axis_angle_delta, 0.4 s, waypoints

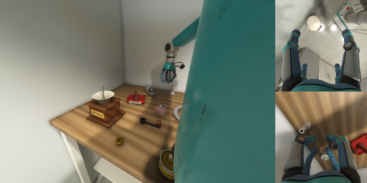R 268 -737 977, 1 0 -100, 89 46 0, 36, tips 0 -25 123, 24 0 123, 0 25 123, -24 0 123. L 324 483 1190, 0 0 -100, 0 -100 0, 126, tips 0 73 123, 73 0 123, 0 -73 123, -73 0 123. Base. Head -59 22. Camera 123 -80 1155, 47 -79 -38, -86 -51 0

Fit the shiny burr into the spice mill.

right position: -3.9 -4.7 -0.2; rotation: -0.02 0.04 -1.00 5.1; gripper: 3.6; thumb: 0.0 0.0 0.0; index: 0.1 0.0 0.0; middle: 0.0 0.0 0.0; ring: -0.1 0.0 0.0
left position: 0.0 0.0 0.0; rotation: 0.32 0.95 0.07 0.1
base: 0.0 0.0 0.0
head: 0.1 0.0
